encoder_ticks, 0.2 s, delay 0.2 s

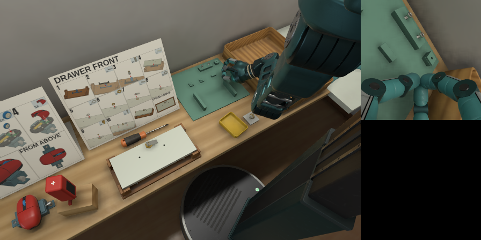R joints 76 15 67 46 -91 -9, 353 -387 44, 74 -38 -55, -17 -90 40, 2, tips 0 -10 152, 7 4 151, -8 5 151. Torso joints 720. Base. Camera 103 384 831, 28 -45 -85, -82 -57 3
2913,2213,2811,2575,1016,1949,2,0,-10,152,7,4,151,-8,5,151,720,0,0,2048

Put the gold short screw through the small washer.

2891,2218,2861,2589,941,2138,0,0,-9,151,5,3,150,-5,3,150,720,0,0,2048
